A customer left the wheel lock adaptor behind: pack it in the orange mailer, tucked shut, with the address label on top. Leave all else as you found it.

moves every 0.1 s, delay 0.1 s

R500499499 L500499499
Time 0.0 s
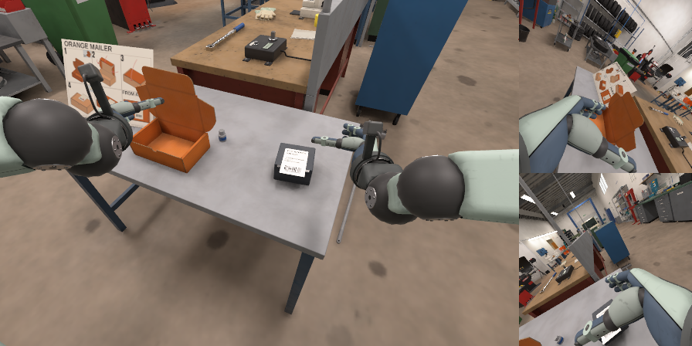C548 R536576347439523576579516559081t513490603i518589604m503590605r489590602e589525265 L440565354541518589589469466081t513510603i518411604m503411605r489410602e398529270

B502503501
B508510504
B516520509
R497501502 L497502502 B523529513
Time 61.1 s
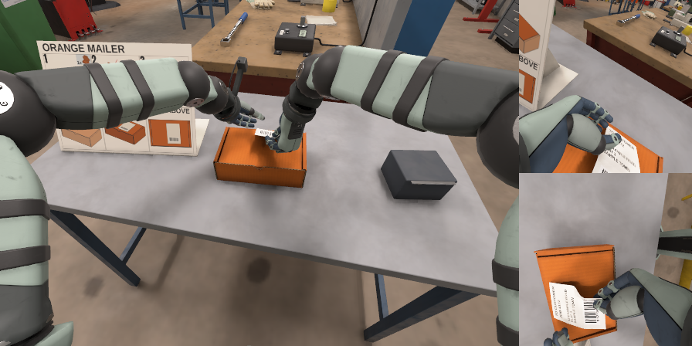C548 R508593363455560567519579442000t513534604i519541605m504544605r490538602e550528283 L500593383581552528554452431020t512477604i517444605m503444605r490444602e433537300

R500512495494499495500 L518505497501501497500
R501511496493500499500 L516506498500501498500
R501511497494500501500 L514507497
R500511497494500501500 L512507497
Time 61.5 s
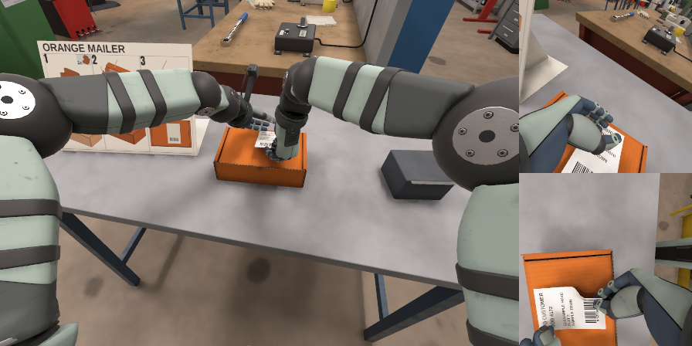C548 R508599362458568560526572436000t513534604i519541605m504544605r490538602e546531285 L507595382583549526551451430020t512477604i517444605m503444605r490444602e436539302

R500510497494500501500 L508508498
R500509497495500501500 L504510498
R500505497 L501511499
R500501498499500500500 L500510499
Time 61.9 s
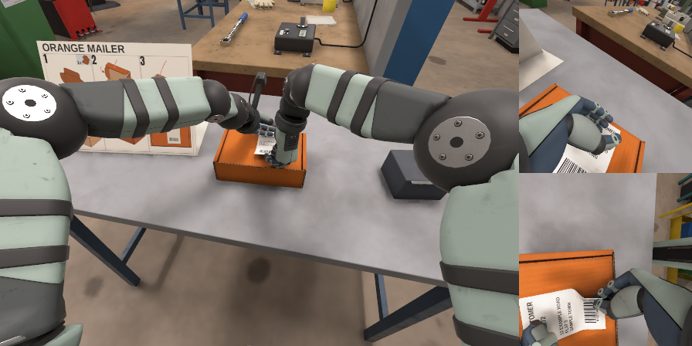C548 R508603361457572554525567430000t513534604i519541605m504545605r490538602e546535287 L510599381583548527551451429020t512477604i517444605m503444605r490445602e438540303

L501509498
L501508498499500500500r499496501
Lr498494501
hold
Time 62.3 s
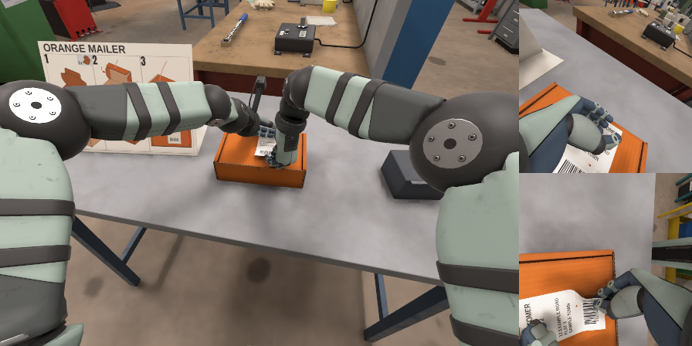C548 R508603361458573554525567430000t513534604i519541605m504545605r490538602e545535288 L510600382583548527551452429020t512477604i517444605m503444605r491448601e438541304

Rt503508497i498493497 Lr498492502
R500499500t501503499i499498499m500499499
R500498501t500499500i500501500m500501500 Lr497491502
R500497501r500501500 Lr497490502
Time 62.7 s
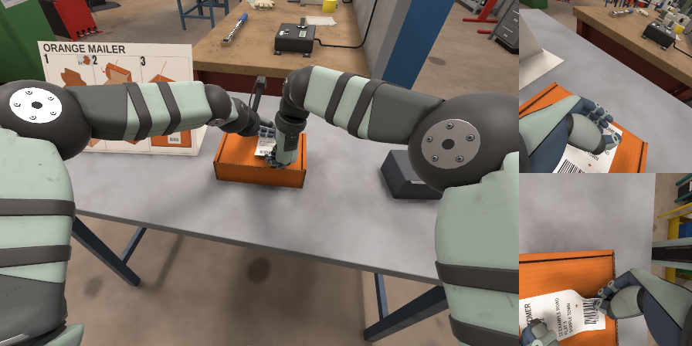C548 R508603362457573554525567430000t513534604i519541605m504545605r490538602e545535288 L510600382583548527552452429020t512477604i517444605m503444605r491447601e438541304

R499497502t500499500i500501500m500501500r500502500
R499497502t500499500i500501500m500501500 Lr496490502
R499498502t500497500i500503500m500503500r500504500 Lr496490502
R499498502t500493500i501511500m500507500r500509500 Lr496490502
